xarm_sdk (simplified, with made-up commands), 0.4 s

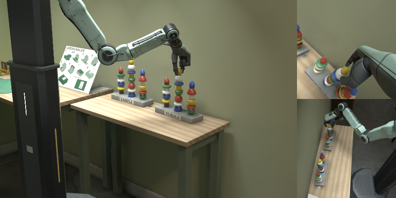R 564 -372 262, 0 -1 -100, 100 7 0, 25, tips 19 25 148, 20 87 150, 8 52 89, -13 48 80. Camera -1238 -1545 738, 76 59 -28, 61 -79 0
arm.set_servo_cartesian([563.5, -371.9, 262.3, 179.9, 0.7, 93.9])
arm.set_gripper_position(183)
arm.move_thumb(18.8, 25.5, 148.2)
arm.move_index(19.8, 86.8, 149.8)
arm.move_middle(8.3, 52.1, 89.1)
arm.move_ring(-13.2, 48.3, 79.6)

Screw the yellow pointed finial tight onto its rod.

arm.set_servo_cartesian([564.2, -372.6, 262.9, 180.3, 0.0, 130.9])
arm.set_gripper_position(184)
arm.move_thumb(18.9, 25.4, 148.2)
arm.move_index(19.9, 87.4, 149.6)
arm.move_middle(8.3, 52.0, 89.2)
arm.move_ring(-13.3, 47.9, 78.9)
